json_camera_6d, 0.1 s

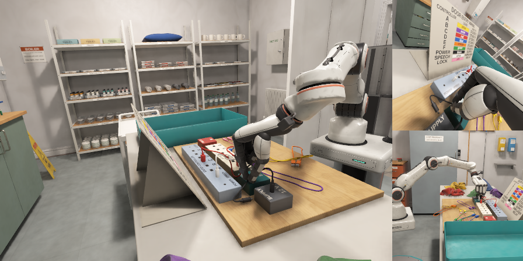R 152 127 610, 1 94 34, -71 -24 67, 0, tips 21 56 177, 23 75 179, 8 62 106, -14 57 94, -30 55 85. Base. Camera 388, -6 -96 -29
{"arm": {"position": [0.152, 0.127, 0.610], "rotation": [-0.707, 0.244, -0.663, -0.707, -0.236, 0.667], "gripper": 0.000, "thumb": [0.021, 0.056, 0.177], "index": [0.023, 0.075, 0.179], "middle": [0.008, 0.062, 0.106], "ring": [-0.014, 0.057, 0.094], "little": [-0.030, 0.055, 0.085]}, "base": [0.000, 0.000, 0.000]}

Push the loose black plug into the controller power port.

{"arm": {"position": [0.152, 0.123, 0.608], "rotation": [-0.707, 0.244, -0.663, -0.707, -0.236, 0.667], "gripper": 0.000, "thumb": [0.021, 0.063, 0.177], "index": [0.024, 0.070, 0.178], "middle": [0.008, 0.062, 0.106], "ring": [-0.014, 0.057, 0.094], "little": [-0.029, 0.055, 0.084]}, "base": [0.000, 0.000, 0.000]}
